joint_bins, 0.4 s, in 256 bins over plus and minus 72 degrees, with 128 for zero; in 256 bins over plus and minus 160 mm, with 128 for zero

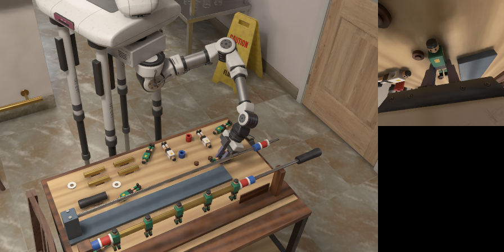R joints -65 105 108 109 48 64 -91, 649 12 31, -22 -45 -87, 90 -44 1, 25. Torso joints 586. Base. Camera 1338 -1047 1371, -47 57 -68, 75 66 4

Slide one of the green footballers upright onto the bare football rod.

126 132 123 129 124 132 128 1 128 128 128 128
